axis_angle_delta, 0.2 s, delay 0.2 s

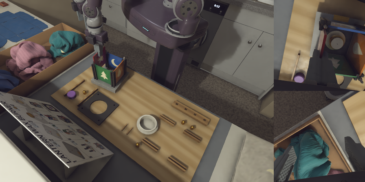R 313 -289 206, 0 0 -100, 0 100 0, 94. L 346 -39 173, -1 1 -100, -48 88 1, 3. Base. Camera 595 617 720, -39 -50 -78, -83 56 6

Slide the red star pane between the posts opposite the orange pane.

right position: 0.0 0.0 0.0; rotation: -0.93 -0.36 0.05 0.1
left position: 0.0 0.1 -4.0; rotation: -0.66 -0.75 0.00 0.3; gripper: 0.0
base: 0.0 0.0 0.0
